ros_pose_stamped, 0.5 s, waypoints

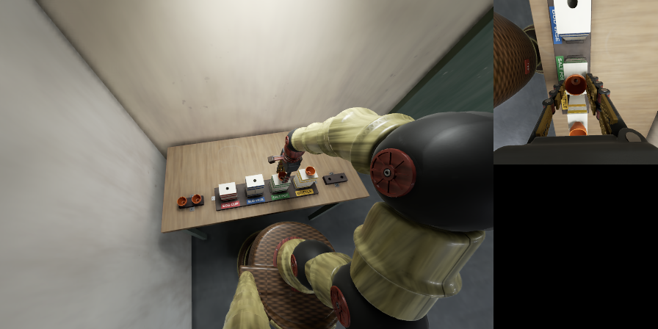R 399 34 995, 0 -1 -100, 98 22 0, 45. Camera 41 195 1723, 49 2 -87, 5 -100 0
pose: {position: {x: 0.3992, y: 0.0336, z: 0.9946}, orientation: {x: 0.625, y: 0.780, z: -0.001, w: 0.004}}
gripper: {position: 0.0449}

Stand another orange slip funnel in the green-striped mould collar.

pose: {position: {x: 0.3993, y: 0.0335, z: 0.9923}, orientation: {x: 0.625, y: 0.780, z: -0.001, w: 0.004}}
gripper: {position: 0.0610}
